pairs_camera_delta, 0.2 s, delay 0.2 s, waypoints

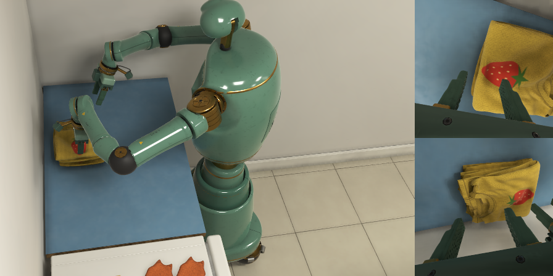R -429 -161 2033, -41 76 51, 34 64 -69, 62. L -479 26 1959, -21 64 74, -24 -77 59, 50. Base. Camera 1620, 10 -67 -73

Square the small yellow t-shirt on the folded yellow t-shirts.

R: position x=+0 y=+0 z=+0 | L: position x=+0 y=-40 z=-18 rotation rx=-3.7 ry=-0.8 rz=-0.5 | base forward=+0 left=+0 turn_left=+0.0
